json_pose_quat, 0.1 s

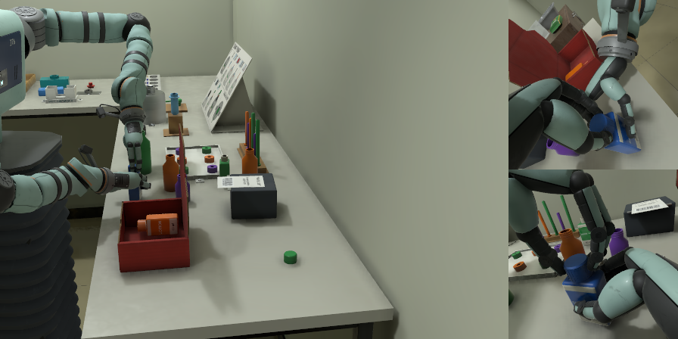R 380 17 823, 1 87 -50, 100 -1 0, 23, tips 12 21 104, 18 56 105, 3 57 105. L 379 14 871, -2 -1 -100, -35 94 0, 20, tips 13 -21 104, 18 -54 105, 4 -53 105. Base. Camera 690 -1424 1383, 0 94 -34, 100 0 0
{"right": {"position": [0.380, 0.017, 0.823], "rotation": [0.353, -0.617, -0.607, -0.356], "gripper": 0.023, "thumb": [0.012, 0.021, 0.104], "index": [0.018, 0.056, 0.105], "middle": [0.003, 0.057, 0.105]}, "left": {"position": [0.379, 0.014, 0.871], "rotation": [0.013, 0.179, -0.984, 0.005], "gripper": 0.020, "thumb": [0.013, -0.021, 0.104], "index": [0.018, -0.054, 0.105], "middle": [0.004, -0.053, 0.105]}, "base": [0.000, 0.000, 0.000]}

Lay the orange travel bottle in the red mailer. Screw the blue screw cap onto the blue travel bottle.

{"right": {"position": [0.380, 0.016, 0.823], "gripper": 0.008, "thumb": [0.014, 0.042, 0.098], "index": [0.017, 0.042, 0.101], "middle": [0.004, 0.051, 0.103]}, "left": {"position": [0.378, 0.014, 0.871], "rotation": [0.019, 0.075, -0.997, 0.002], "gripper": 0.005, "thumb": [0.013, -0.034, 0.101], "index": [0.018, -0.046, 0.103], "middle": [0.004, -0.048, 0.104]}}
